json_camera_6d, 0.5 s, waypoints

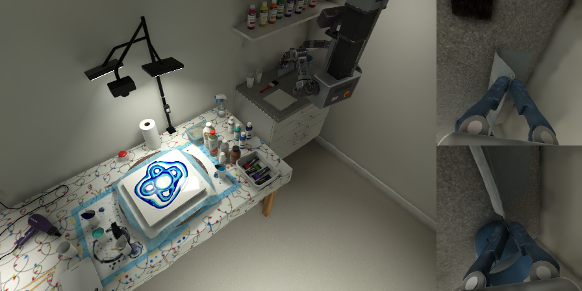R 708 -776 2244, -7 23 97, -56 -82 15, 2. L 552 -688 2177, -13 28 95, -56 -81 16, 2. Base. Camera 1452, -3 -65 -76
{"right": {"position": [0.708, -0.776, 2.244], "rotation": [-0.827, 0.530, -0.188, -0.558, -0.816, 0.152], "gripper": 0.002}, "left": {"position": [0.552, -0.688, 2.177], "rotation": [-0.820, 0.510, -0.260, -0.558, -0.815, 0.159], "gripper": 0.002}, "base": [0.000, 0.000, 0.000]}

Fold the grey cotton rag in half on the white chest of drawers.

{"right": {"position": [0.671, -0.779, 2.326], "rotation": [-0.833, 0.524, -0.176, -0.525, -0.850, -0.050], "gripper": 0.000}, "left": {"position": [0.514, -0.692, 2.257], "rotation": [-0.821, 0.511, -0.253, -0.550, -0.828, 0.113], "gripper": 0.000}, "base": [0.000, 0.000, 0.000]}
